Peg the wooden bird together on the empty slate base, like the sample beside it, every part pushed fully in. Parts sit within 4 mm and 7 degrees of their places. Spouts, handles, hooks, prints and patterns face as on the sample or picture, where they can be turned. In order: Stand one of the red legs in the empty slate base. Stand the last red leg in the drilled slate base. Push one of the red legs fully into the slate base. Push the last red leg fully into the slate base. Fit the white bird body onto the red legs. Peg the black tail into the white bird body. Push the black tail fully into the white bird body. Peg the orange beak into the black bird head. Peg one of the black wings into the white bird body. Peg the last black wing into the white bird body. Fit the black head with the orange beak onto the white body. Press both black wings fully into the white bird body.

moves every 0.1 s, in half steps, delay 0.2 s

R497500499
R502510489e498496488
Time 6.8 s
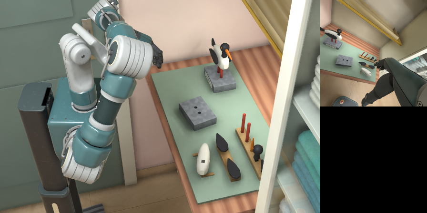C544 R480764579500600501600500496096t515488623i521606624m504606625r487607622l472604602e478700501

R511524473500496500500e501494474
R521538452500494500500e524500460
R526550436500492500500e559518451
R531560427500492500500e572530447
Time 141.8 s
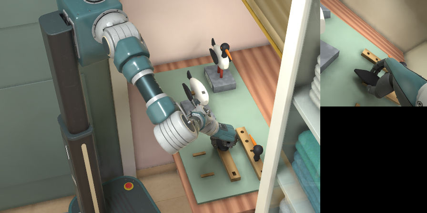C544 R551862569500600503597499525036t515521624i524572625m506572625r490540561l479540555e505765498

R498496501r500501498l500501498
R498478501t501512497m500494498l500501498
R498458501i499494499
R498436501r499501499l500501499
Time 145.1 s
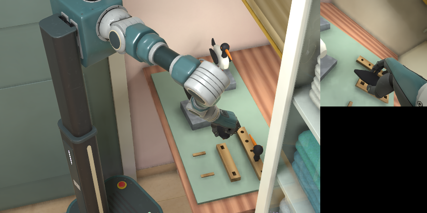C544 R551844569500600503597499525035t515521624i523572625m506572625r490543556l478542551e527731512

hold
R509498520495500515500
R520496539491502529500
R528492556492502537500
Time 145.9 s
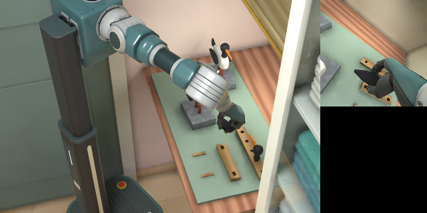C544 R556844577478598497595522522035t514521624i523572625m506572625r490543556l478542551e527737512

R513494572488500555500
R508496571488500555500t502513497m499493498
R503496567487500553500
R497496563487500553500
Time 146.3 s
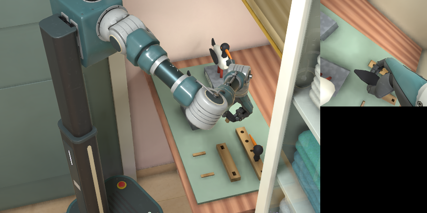C544 R559842590446584491582554517035t514522624i523572625m506572625r490543556l478542551e528763519

R492496560485500552500
R487498560485500552500
R480500558485502552500
R473500556487502553500e527510611
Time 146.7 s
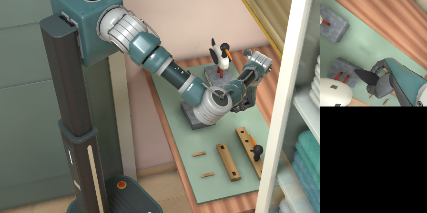C544 R558841603419556486555583511035t515521624i523572625m506572625r490543556l478542551e535780541

R468500554487502553500e526496610
R469498549488502549500e519492608
R470498540489502540500e510496594
R475498530491500529500e505494575
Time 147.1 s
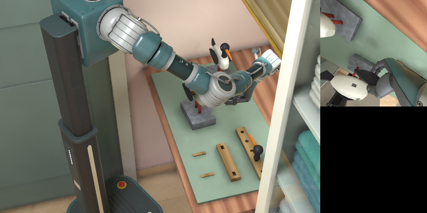C544 R553839615404521483521598502035t515521624i523572625m506572625r490543556l478542551e540783564

R481500517494500519500e505492549
R488500508497500510500e505492532
R492500503498502505500e502494518
hold
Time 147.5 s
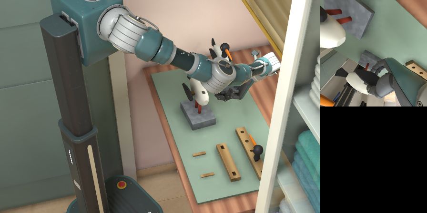C544 R549838622402497483497600496035t515521624i523572625m506572625r490543556l478542551e541782579

hold
hold
hold
hold
hold
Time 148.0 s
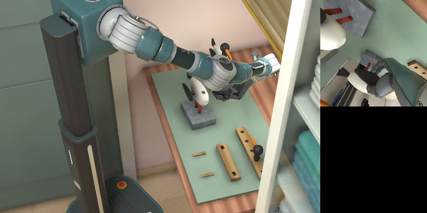C544 R548838622401494484495600495035t515521624i523572625m506572625r490543556l478542551e542781580

hold
Rt500513498
R496496499
R494496500
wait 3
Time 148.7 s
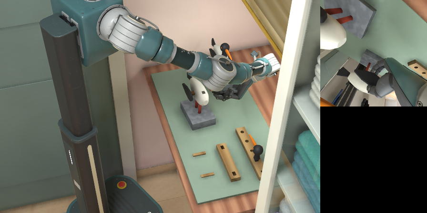C544 R548838622402494484495600495035t514521624i523572625m506572625r490543556l478542551e542781580

R490496497502498499500
R483494493504498501500
R480494492e505494477
R485494495502500499500e508490487
hold
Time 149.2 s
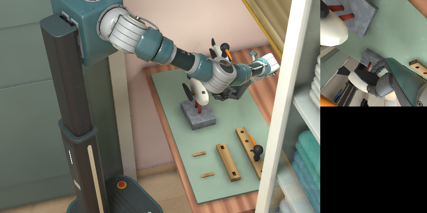C544 R546838621402494483495600497035t514521624i523572625m506572625r490543556l478542551e542782578

hold
hold
hold
R496498499
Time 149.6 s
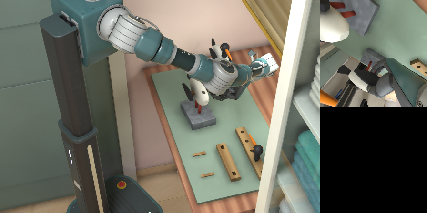C544 R545837621402495483495600497035t514521624i523572625m506572625r490543556l478542551e543780575

hold
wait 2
R495500498
R492498496502502499500
R488498496
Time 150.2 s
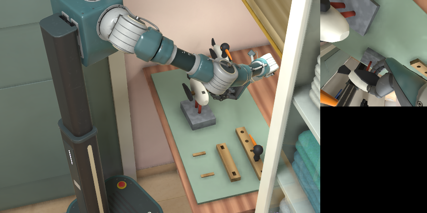C544 R545837621402495483495600497035t514521624i523572625m506572625r490543556l478542551e543780575

R485498495
R488498496
R489498498
R489496498501496496500
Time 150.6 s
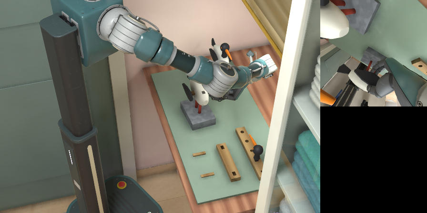C544 R543837620401495483495600498035t514521624i523572625m506572625r490543556l478542551e542781572

R486494497504494492500
R485492495503502490500
R485494493503512490500
R485494495504504492500
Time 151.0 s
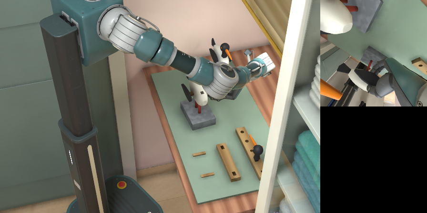C544 R542837620402499481499600499035t514521624i523572625m506572625r490543556l478542551e542780569

R487494498502490493500
R490496501501492496500
R489496500501502497500
hold
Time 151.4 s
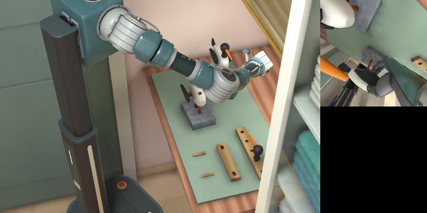C544 R540836619402504481504600501035t514521624i523572625m506572625r490543556l478542551e542779564

hold
hold
hold
R496498501
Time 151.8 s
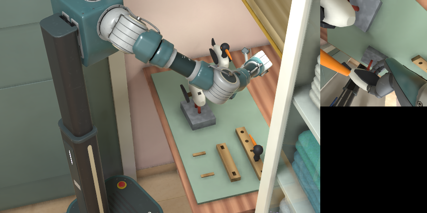C544 R540836619401505484505600501035t514521624i523572625m506572625r490543556l478542551e542779562

Rt501510498i500494499m500496499
Rt500503500i500498500m500498500
Rt500499500i500501500m500501500
Rt500499500i500501500m500501500
Rt500498500i500502500m500502500
Rt500498500i500502500m500502500
Rt500494500i500506500m500506500r500499501l500499501
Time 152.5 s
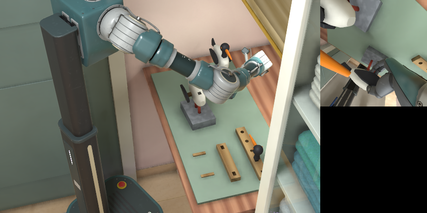C544 R540836619401505484505600501039t514520625i524573625m506573625r490543556l478542551e542779562

Ri500506500m500506500r500499502l500499504
Rr500498506l500499503
Rt501498500m501501500r500499504l501499505
Rl501499504
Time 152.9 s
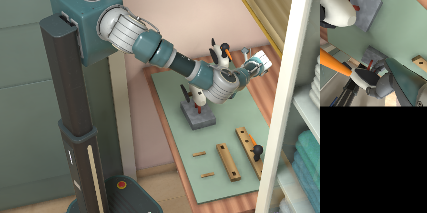C544 R540836619401505483505600501049t514515625i524579626m506579625r490542557l478541553e542779562

Rr500500502l501499504
Rl500500502
Rr500500502l500500502
Rr500500502
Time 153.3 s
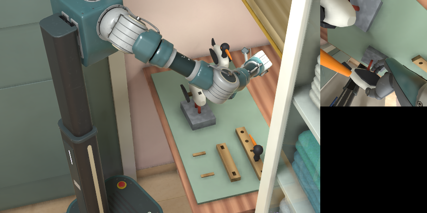C544 R540836619401505484505600501052t515513625i524580626m507580625r490541562l479539558e542779562

Rr500500502
R513498500499502498500r500500502
R541498502499502496500
R559496485498504484500t500503500i500498500m500499500
R555494453498508465500t500508500i500496500m500497500r500500498l501500498
R546492422497512450500t500501500i500499500m500499500r500499500l501500500
